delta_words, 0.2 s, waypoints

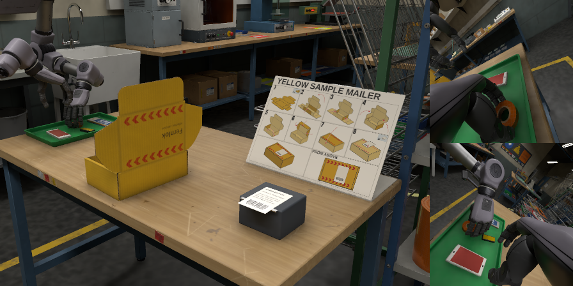R -576 400 1563, 2 100 1, 79 -2 61, 53, tips 15 13 124, 24 81 125, 5 81 125, -14 82 122, -35 82 110. L -563 523 1709, -1 100 -2, 28 2 96, 47, tips 15 -11 124, 23 -73 125, 5 -73 125, -13 -70 121, -33 -70 110. Base. Camera 1342, 0 33 94, 100 0 0

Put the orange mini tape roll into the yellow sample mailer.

R left 1 near 1 open 1t500500500i500500500r500500500l500500500 L left 1 up 9 near 1 tipnear 1 close 16t502475496i499512498m500508498r500503500l500502500 B500500500
